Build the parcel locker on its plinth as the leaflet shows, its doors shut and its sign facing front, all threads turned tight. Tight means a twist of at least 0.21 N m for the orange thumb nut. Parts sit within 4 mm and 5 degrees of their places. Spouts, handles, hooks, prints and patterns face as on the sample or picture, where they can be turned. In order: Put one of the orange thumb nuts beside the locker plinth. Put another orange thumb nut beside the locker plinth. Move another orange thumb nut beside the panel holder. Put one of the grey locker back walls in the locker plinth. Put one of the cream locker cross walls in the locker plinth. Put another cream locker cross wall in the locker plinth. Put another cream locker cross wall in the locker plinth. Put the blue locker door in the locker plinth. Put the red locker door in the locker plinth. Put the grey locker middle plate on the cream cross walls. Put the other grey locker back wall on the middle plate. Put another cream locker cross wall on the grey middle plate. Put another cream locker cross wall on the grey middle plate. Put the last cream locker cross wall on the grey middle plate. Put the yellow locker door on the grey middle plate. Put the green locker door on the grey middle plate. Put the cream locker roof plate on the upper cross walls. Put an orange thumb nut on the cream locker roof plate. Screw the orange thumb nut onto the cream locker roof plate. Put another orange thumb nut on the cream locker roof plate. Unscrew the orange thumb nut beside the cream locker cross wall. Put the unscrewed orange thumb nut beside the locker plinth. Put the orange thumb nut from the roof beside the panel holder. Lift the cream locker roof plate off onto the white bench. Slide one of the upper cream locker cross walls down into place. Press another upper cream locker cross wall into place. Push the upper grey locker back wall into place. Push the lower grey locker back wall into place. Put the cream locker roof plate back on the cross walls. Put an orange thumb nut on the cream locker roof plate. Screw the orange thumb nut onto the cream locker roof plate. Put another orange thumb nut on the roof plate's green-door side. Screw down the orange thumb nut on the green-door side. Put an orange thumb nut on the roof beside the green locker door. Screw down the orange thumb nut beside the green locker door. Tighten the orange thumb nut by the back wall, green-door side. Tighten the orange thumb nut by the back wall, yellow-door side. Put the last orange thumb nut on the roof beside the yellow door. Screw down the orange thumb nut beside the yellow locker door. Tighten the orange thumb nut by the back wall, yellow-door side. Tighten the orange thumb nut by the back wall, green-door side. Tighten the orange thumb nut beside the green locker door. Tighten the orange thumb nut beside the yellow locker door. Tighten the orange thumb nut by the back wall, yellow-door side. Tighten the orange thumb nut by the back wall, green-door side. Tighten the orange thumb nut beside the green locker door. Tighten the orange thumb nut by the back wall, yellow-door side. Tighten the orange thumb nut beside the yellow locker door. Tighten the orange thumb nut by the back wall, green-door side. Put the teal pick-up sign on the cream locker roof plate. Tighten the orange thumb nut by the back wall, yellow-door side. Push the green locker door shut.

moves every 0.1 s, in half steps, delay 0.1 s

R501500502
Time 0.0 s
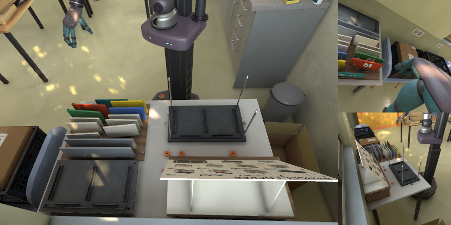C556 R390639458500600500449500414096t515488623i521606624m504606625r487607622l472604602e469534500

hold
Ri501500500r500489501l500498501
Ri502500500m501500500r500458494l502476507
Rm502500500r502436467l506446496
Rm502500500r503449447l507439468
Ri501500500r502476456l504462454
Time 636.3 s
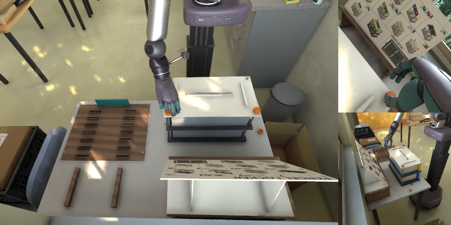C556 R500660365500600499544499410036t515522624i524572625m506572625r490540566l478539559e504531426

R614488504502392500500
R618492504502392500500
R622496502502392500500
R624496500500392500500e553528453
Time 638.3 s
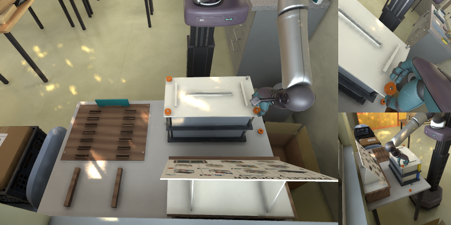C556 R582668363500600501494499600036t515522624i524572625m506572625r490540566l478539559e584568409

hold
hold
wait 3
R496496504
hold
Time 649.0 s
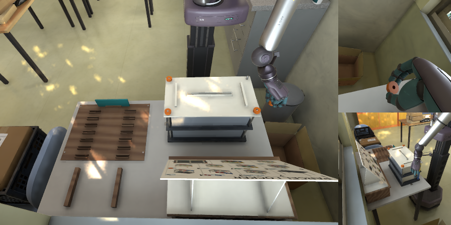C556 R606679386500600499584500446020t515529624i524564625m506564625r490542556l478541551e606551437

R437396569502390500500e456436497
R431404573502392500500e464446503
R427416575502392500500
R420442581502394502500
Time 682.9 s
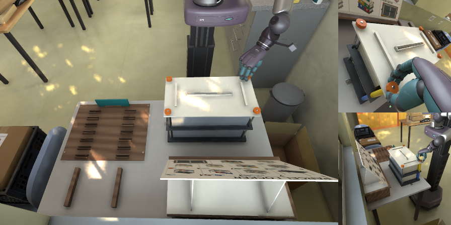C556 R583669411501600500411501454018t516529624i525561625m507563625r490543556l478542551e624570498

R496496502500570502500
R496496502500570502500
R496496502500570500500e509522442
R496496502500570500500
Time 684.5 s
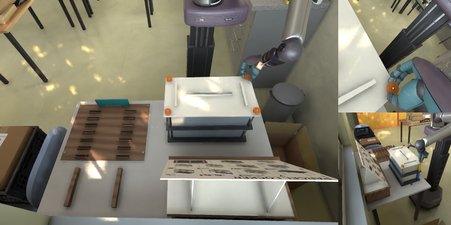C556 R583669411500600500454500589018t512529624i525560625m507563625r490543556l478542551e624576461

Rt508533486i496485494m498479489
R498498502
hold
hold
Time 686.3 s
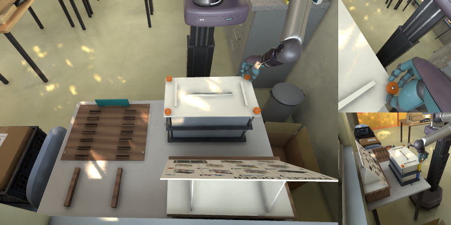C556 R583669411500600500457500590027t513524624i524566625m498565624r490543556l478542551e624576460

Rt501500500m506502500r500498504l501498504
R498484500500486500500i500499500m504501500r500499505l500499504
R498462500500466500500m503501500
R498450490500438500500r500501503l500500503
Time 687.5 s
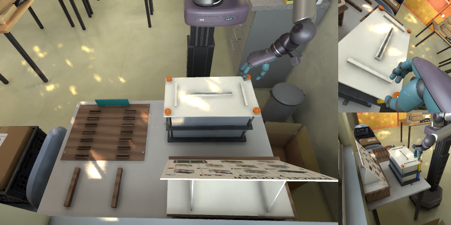C556 R582659399501600501400501507036t515521624i524572626m506572625r490540566l478539559e626570478

R497498442498392500500e486446502
R497498444498394500500
R495498444498394500500
R493498446498396500500
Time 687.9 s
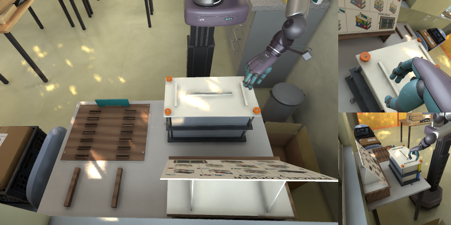C556 R582658387500600501420501440036t515521624i524572626m506572625r490540566l478539559e622558477

R493498448498398500500
R493498448498402500500
R495496448498404498500e335378331
R499494450498406496500e325410343
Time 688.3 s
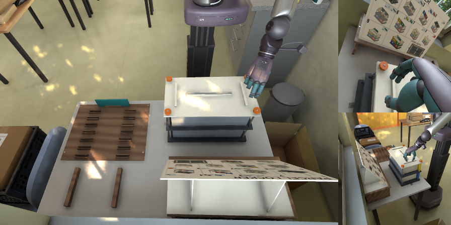C556 R581659379498600502466501406036t515521624i524572626m506572625r490540566l478539559e602534451

R503496454498406496500e321438359
R505496456498408494500e314458373
R501500460498412496500
R499502464500414496500
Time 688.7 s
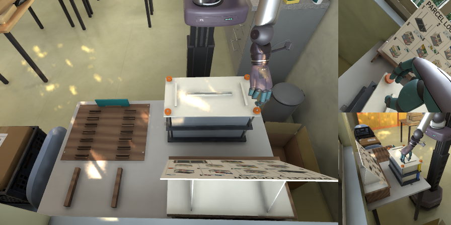C556 R581659371498600501520501402036t515521624i524572626m506572625r490540566l478539559e574526430

R497510468500418496500
R497524470500428496500
R494536474498440496500
R496544482498454496500
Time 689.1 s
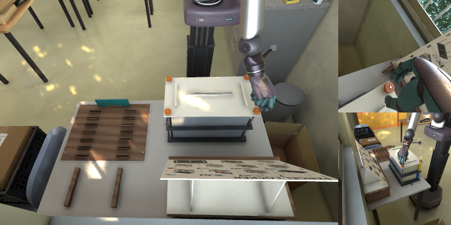C556 R582662365499600501562501421036t515521624i524572626m506572625r490540566l478539559e545531416

R496540490500466498500
R496526498
R496512500500492498500
hold
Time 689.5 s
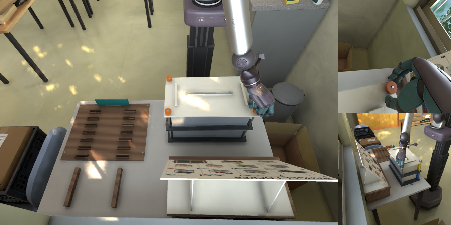C556 R581668363499600500575501434036t515521624i524572626m506572625r490540566l478539559e533538410

hold
hold
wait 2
R500498504
R500500506
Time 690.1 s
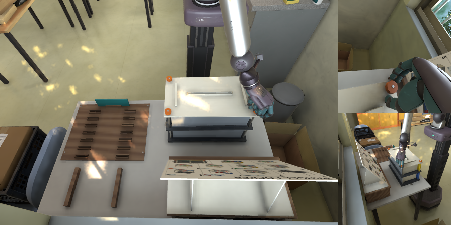C556 R581668363500600500575500434036t515521624i524572626m506572625r490540566l478539559e532538410

hold
hold
hold
R500498502500502500500t500503500i500496500m500497500
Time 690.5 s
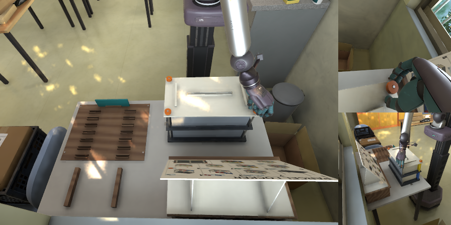C556 R581669363500600500576500434036t515521624i524572626m506572625r490540566l478539559e533538410

R500498500500504500500t500504500i500495500m500495500
R502498502500510500500t500504500i500495500
R500500502500516500500t500503500i500494500m500495500
R500500504500526500500t500503500i500494500m500495500
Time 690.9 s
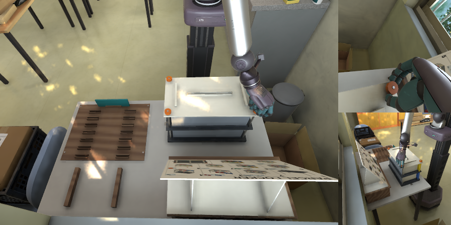C556 R582669363500600500572500431026t515525624i524566626m506566625r490540566l478539559e537537411

R498498502500538500500t500499500i500494500m500495500
R498498502500552502500m500498500
R498498502500562502500t502513497i499494498m500495498r500500499l501500499
R496498502498568502500t503526492i498488495m499489495r500500497l501501498
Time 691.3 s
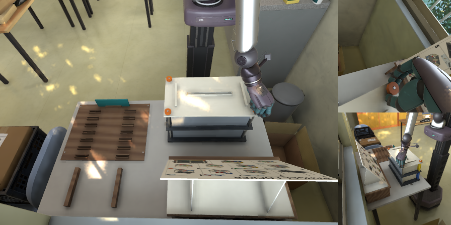C556 R582669363500600501552501415022t515526624i524561626m506564625r490540566l479539559e556534414

R494498502498570502500t504535486i497483493m499483492l501500497
R494498500498572502500t504532487m499483492r500500497
R494498500500572500500t502526491i497486495m500485493r500500497l500500498
R494498500500572500500t502524492i498487495m500485494r500500497l500500498
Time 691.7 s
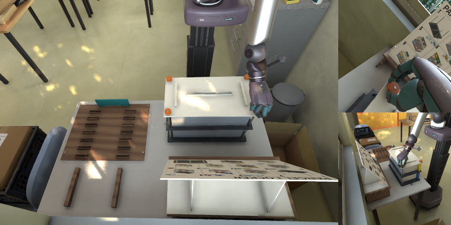C556 R582669363500600500514500401018t516529624i524560625m506564625r490540562l479539556e579536423

R494498502500572500500t502527489i497485494m499484493r500500497l500501498
R494498502500572502500t503531487i497484493m498483492r500500497l500501498
R494498504500572502500t502533486i496483493m498482491l500501498
R494498504500572502500m499482492r500501498l500501498
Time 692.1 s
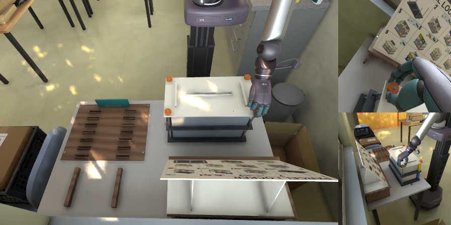C556 R582669363500600501472501404018t517529624i524560625m505563625r490540559l479540553e601544437

R494498504500572500500m500483492l500501498
R496498504500572500500e598622590
R496498506500572502500t501533486r499501499l500501499e573616569
R496498506500572502500
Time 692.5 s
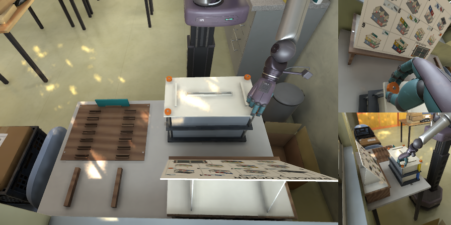C556 R582669363501600500436501423018t516529624i523560625m505563625r490541557l478541551e618562452

R496498506500572502500
R496498506500574502500t500532486r500501499
R496498506500574502500
R496498506502572502500
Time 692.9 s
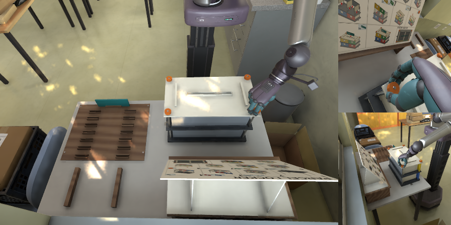C556 R582669363500600499410500456018t515530624i523561625m506564625r490542556l478542551e623576455

R496498506502572500500
R496498506502572500500
R496498508502572500500t502531487m500481491r500501499e481530446
R498498508502572500500e477528442
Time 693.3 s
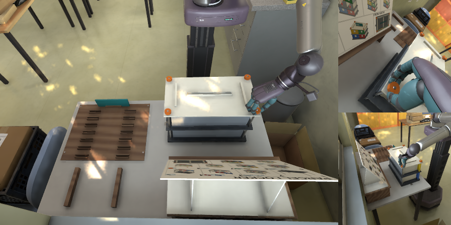C556 R582669363500600499400500496018t514530623i523561625m506564626r490542556l478542551e621582448

R498498508502572500500e473524439
R498498506502572500500
R498498506502572498500
R500498506502574498500
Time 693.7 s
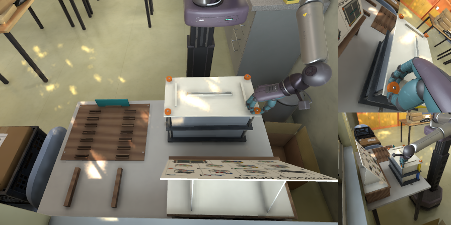C556 R581669363499600499407500536018t514530623i523561625m508564625r490543556l478542551e616585438

R500498506502574498500
R502498506502572498500
R502498506502572498500
R502498506500572498500e457506445
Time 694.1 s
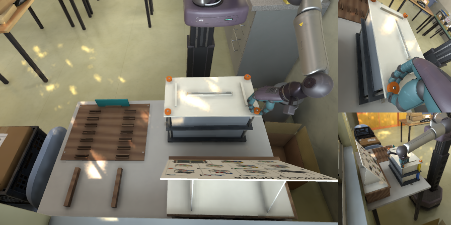C556 R581669363499600500430500571018t514530623i523561625m508564625r490543556l478542551e609586428

R502498506500572498500
R502498504500572498500
R504498504500568498500
R504496504500550496500
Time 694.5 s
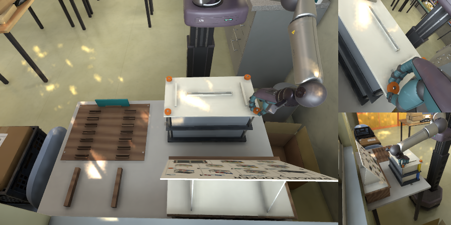C556 R581669363499600500464500593018t514530623i523561625m508564625r490543556l478542551e603586420

hold
hold
Rt503532486i498483493m497480490
hold
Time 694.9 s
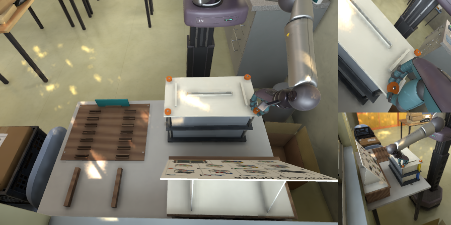C556 R581669363499600500475500597018t514530624i524560625m507564625r490543556l478542551e601585419

hold
R498498502500500500500i496484494
hold
hold
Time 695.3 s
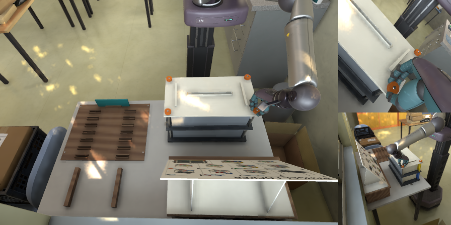C556 R581669363499600500475500597018t515530623i524560625m505564625r490543556l478542551e601585419

hold
R498498502500500500500
hold
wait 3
R498498502500500500500
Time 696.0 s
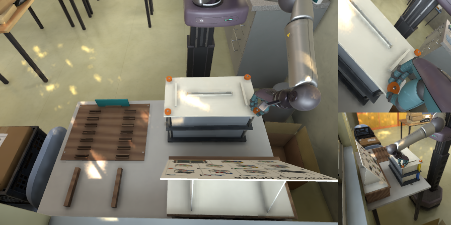C556 R581669363498600500475500597018t515530623i523560625m505564625r490543556l478542551e601585419

hold
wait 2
R500498502500500496500t500520493i499490496m501488495
R502496504500498496500t500503499i500498499m500498499
R502496504500494496500t500498500i500502500m500502500
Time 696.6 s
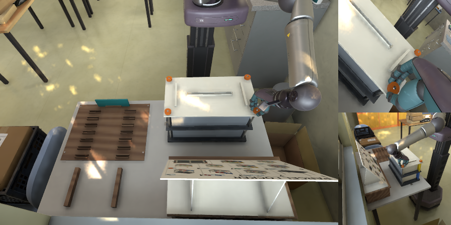C556 R581669363499600500475500597019t515529624i524561625m505564625r490543556l478542551e601585419

R502496502500486498500t500497500i499504500m499504500
R500498502500452498500t499494500i500508500m500506500r500499501l500499501
R498500502500416498500i499508500m501506500r500499502l500500503e543506545
R498500504500388500500t499497501i500506500m501503500r500498506l500499504
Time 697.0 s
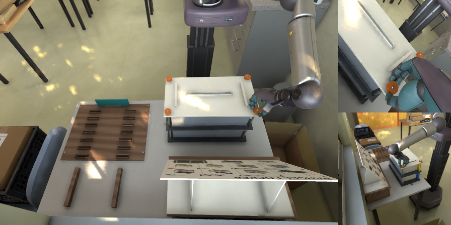C556 R582669363500600499454501589031t515523624i524569625m505570625r490542557l478541552e604585422

R498498504500378502500i500502500m501500500r500499504l501497504
R496498502500376502500t500501500l501498505e570500599
R494498502500374502500i500499500r500498503l500500503
R494498502500374502500r500498503l500500503
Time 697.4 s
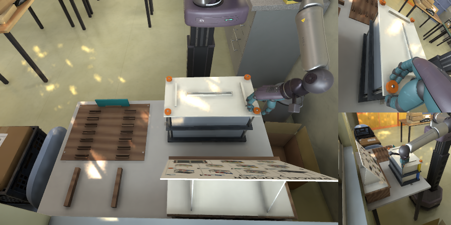C556 R582669363501600500407501537033t515523624i524571625m506570625r490540561l478539558e616584438

R496498502500374502500r500499503
R496498502500374502500r500500502
R496498502500374502500
R496500504500374502500r500501501
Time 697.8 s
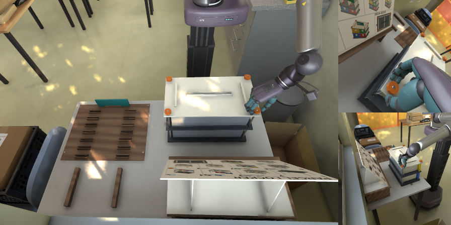C556 R582669363501600500403501475032t515524624i523571625m506570625r490539564l478539559e621579450

R496500504498374500500r500501501
R494502506498378500500r500501501
R494500504498382500500
R496500504498388500500
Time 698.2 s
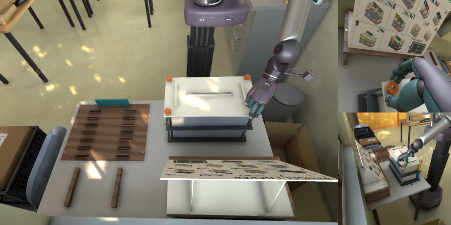C556 R581669363500600501451501413031t516524624i523571625m506569625r490540566l478539559e612553446

R500498502498390500500m501502501
R504496502498408498500t499499501m501503501
R506496500498440496500t498499501
R504496502m500501500
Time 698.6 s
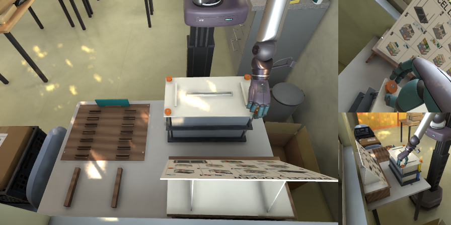C556 R581669363499600500503500400032t516524624i523571625m507571626r490540566l478539559e584537426

Rt498499500
Rt499500500m500499500
Rt501500500
Rt501500500
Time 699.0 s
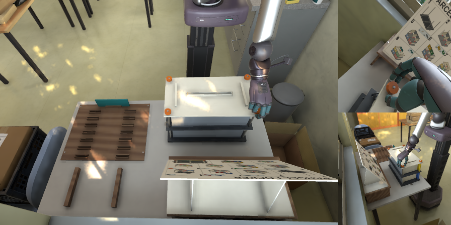C556 R582669363500600500507500400033t514523625i523571625m507571625r490540566l478539559e581536425

hold
hold
R498498500
hold
hold
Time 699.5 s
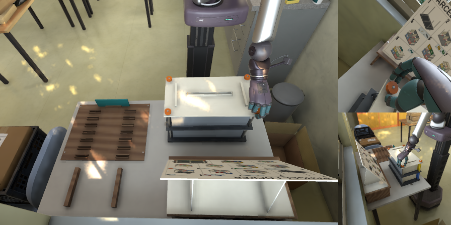C556 R581669363500600500507500400033t515523625i523571625m507570626r490540566l478539559e581536425

R496498502
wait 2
R498498502500502500500t500506500i500495500m500495500
R498498502500504500500
R498498502500510500500i500495500m500494500
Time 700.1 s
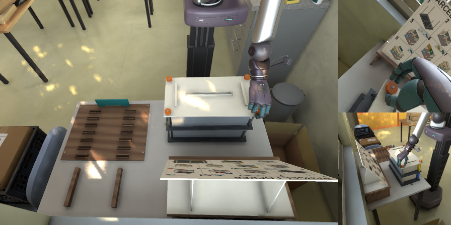C556 R581668363500600500506500400026t515526625i524567625m507567626r490540566l478539559e581536425

R498500502500514500500t500500499i500495500m500494500
R498500502500526500500i500495500m500494500
R498500502500538500500t500502499i500499499m500499499
R498500504500550500500t501517496i499494498m499495497r500500499l501500499
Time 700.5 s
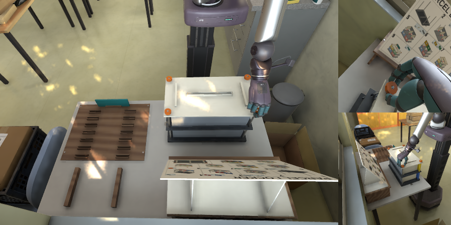C556 R581669363500600501493501400023t515525624i524564626m507562626r490540566l478539559e588538429

R500500504500560502500t503530490i498488495m499490494r500500497l501500497
R500498502498564502500t505537485i497483494m499484493
R500496500498566500500t506535485i497482493m499485493r500500497
R500496500498568500500t508534485r500500497l501500498
